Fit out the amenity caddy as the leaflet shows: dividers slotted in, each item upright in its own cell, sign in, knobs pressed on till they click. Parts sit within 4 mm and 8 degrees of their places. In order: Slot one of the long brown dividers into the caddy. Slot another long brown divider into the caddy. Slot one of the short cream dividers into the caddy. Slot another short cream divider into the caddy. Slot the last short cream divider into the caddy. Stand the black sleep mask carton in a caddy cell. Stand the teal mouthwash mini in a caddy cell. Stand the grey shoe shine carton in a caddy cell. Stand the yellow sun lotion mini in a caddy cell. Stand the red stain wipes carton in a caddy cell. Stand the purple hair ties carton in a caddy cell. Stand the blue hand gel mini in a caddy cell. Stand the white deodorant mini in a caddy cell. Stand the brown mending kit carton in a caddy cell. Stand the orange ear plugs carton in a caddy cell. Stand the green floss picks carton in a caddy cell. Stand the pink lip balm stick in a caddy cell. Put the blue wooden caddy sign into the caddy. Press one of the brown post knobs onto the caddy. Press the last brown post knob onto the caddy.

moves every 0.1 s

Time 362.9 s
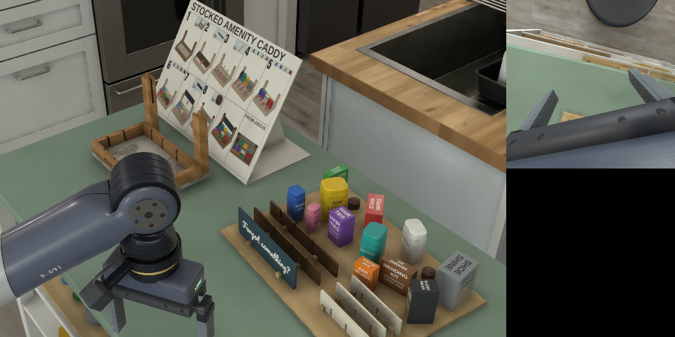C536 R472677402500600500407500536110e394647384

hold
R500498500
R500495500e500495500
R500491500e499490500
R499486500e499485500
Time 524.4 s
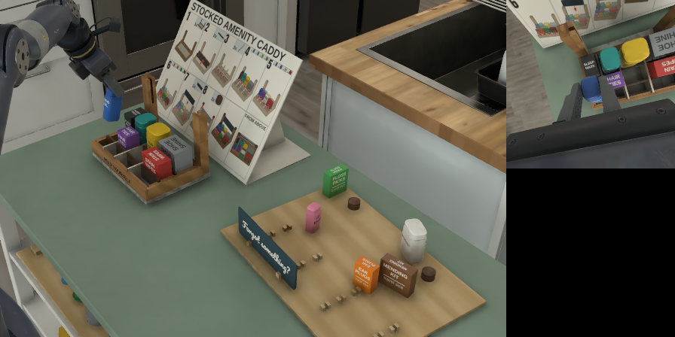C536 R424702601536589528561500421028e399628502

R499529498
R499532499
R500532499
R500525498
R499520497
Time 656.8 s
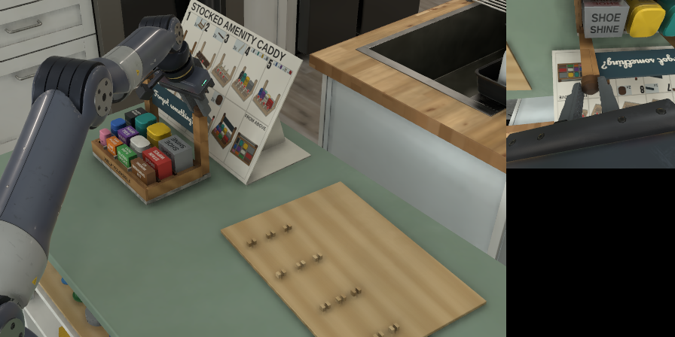C536 R472699577526590534419502558025e435630476

R499506499499500500500
R498507499498500500500
R499508498
R499509498499500500500
R499509498
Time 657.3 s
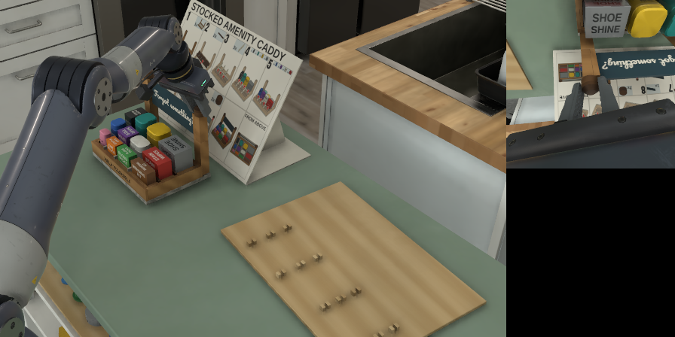C536 R472699577527590533419503558025e435630477

R499511498499500500500
R500512498
R500500499500500500500
hold
hold
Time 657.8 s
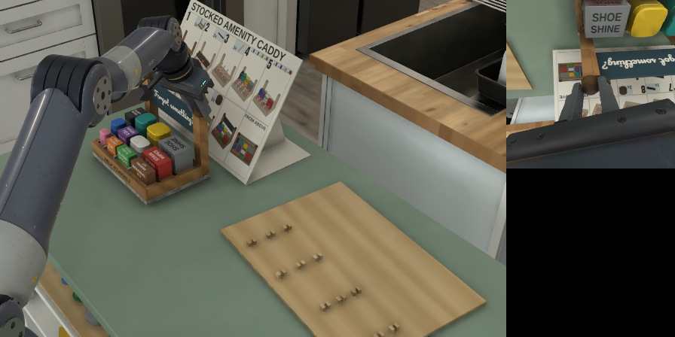C536 R472699577527590534419503559025e435629476

hold
hold
R500499499500500500510
R500499499500500500506
hold
R500499499
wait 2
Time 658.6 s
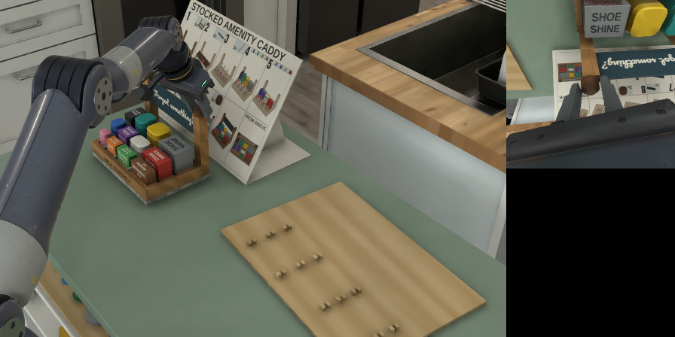C536 R472699577527590534419502559031e435630476

R500498498
R500489498
R500478498
R496472497
R491470494
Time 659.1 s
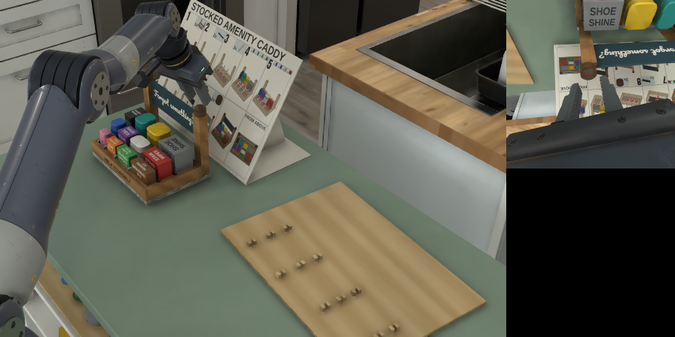C536 R471690576527590534419502559031e434627475

R482473488
R473478482
R463485477
R455492474
R454496473
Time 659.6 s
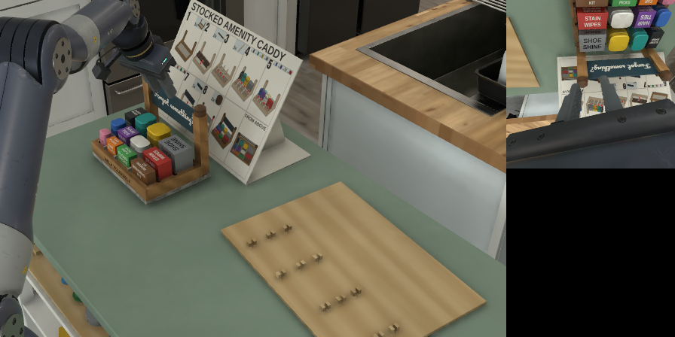C536 R455682567527590534419502559031e425610465

R459499475
R466500478
R473499482
R484499489
R494500496
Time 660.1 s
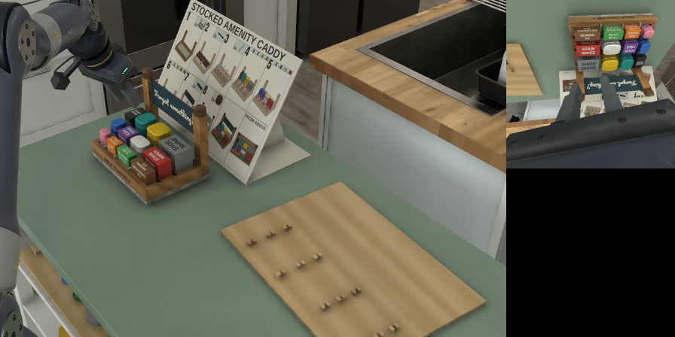C536 R439682557527590534419502559031e417601457

hold
hold
hold
hold
hold
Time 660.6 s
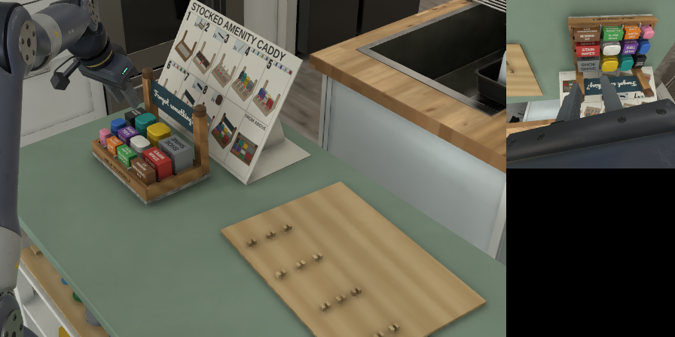C536 R439682557527590534419502559031e417601457

hold
R500499498
hold
hold
hold
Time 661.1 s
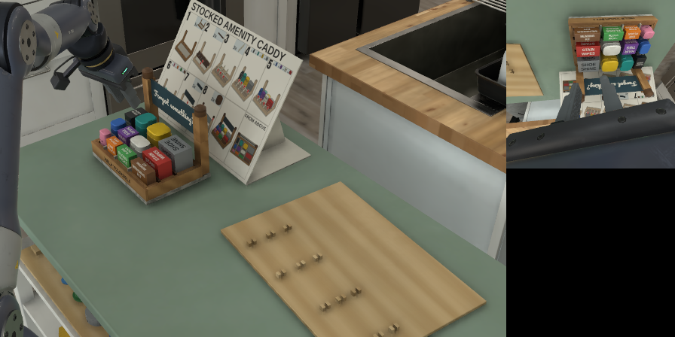C536 R439682557527590534419502559031e417601457

done
